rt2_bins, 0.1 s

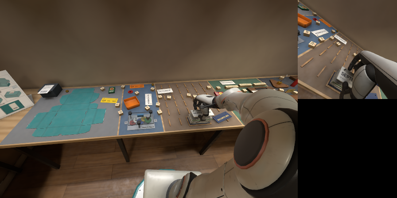R 500 -150 849, 0 0 -100, 99 11 0, 30, tips 23 32 157, 23 102 158, 9 64 89, -15 61 79, -31 59 72. Base. Camera 23 159 1433, 72 2 -69, 3 -100 0

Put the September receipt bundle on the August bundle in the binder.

0 128 128 125 128 128 128 227 128 128 128 128 128 128 128 128 128 128 128 128 128 128 128 128 128 128
